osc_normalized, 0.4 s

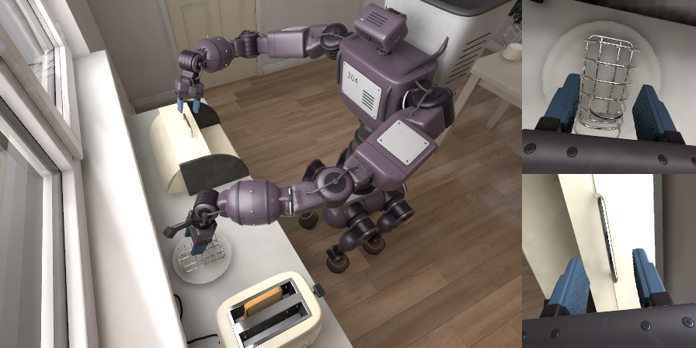R 718 -308 260, 33 24 -91, 94 -1 34, 49. L 865 164 116, 41 1 -91, 0 -100 -1, 58. Camera 853 660 951, -27 -60 -76, -90 43 -2

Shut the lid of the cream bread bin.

[0.068, 0.033, -0.191, 0.000, 0.000, -0.014, 0.28, -0.185, 0.030, 0.284, 0.000, 0.000, 0.000, -0.44]
